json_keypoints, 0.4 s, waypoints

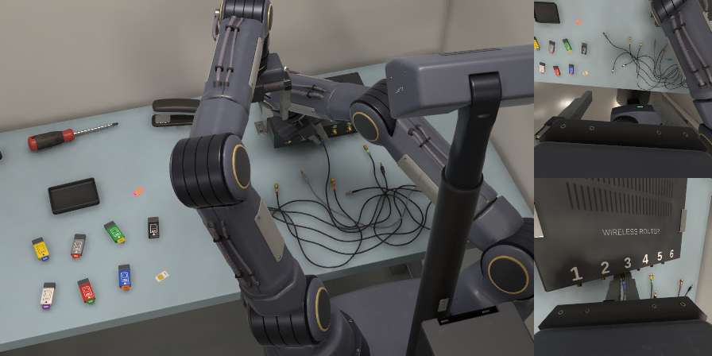R 603 -13 35, 11 -48 -87, 1 -87 49, 7. L 393 184 347, 0 0 -100, 0 -100 0, 110. Camera -687 410 1446, 64 -15 -75, -24 -97 -1
{"right": {"points": [589.8, 44.8, 139.2, 603.3, -1.4, 28.5, 603.5, -25.2, 41.8]}, "left": {"points": [392.9, 184.3, 466.8, 392.7, 119.2, 346.8, 392.5, 249.2, 346.7]}}

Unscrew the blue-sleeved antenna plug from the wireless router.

{"right": {"points": [588.9, 44.9, 138.4, 601.8, 5.0, 23.9, 601.9, -32.1, 44.8]}, "left": {"points": [392.5, 183.9, 466.9, 392.4, 118.9, 346.9, 392.3, 248.9, 346.9]}}
